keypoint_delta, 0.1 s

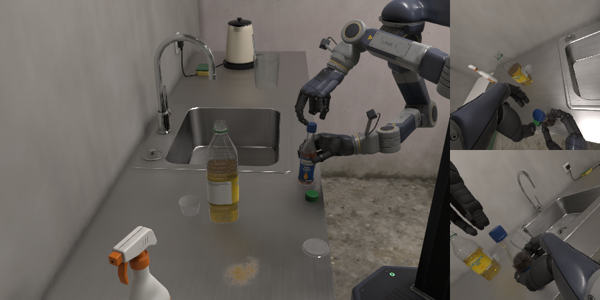R 217 643 1147, -78 25 -57, -60 -6 79, 37, tips 16 21 124, 21 73 126, 4 74 125, -12 72 121, -27 69 109. L 221 515 1137, 0 100 0, 91 0 42, 43, tips 15 -18 124, 24 -76 125, 7 -76 125, -10 -40 66, -21 -40 59. Camera 729, -2 47 88, 100 4 0

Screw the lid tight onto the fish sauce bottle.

R500500500491498513509500489t503541484i500479494m501487497r500495499l500500500 L500501501505499501497499498t500500500i500500500m500500500r500500500l500500500
